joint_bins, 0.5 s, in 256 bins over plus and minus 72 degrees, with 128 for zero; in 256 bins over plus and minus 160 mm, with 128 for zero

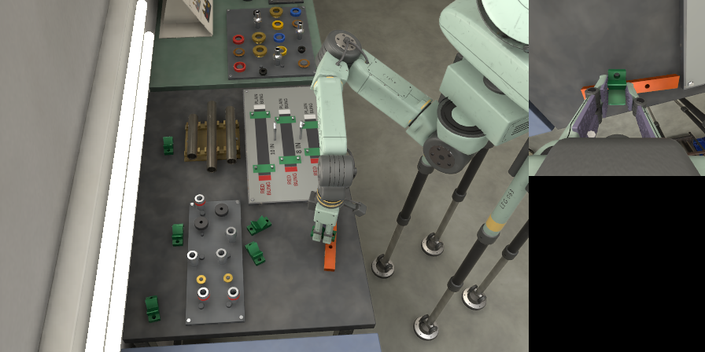R joints 70 106 -80 132 -72 86 -75, 574 -5 51, 1 0 -100, -67 -74 -1, 26. Torso joints 617. Base. Camera 998 522 1165, -26 -54 -80, -89 45 -1

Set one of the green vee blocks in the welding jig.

166 118 136 137 127 137 86 0 128 128 128 128
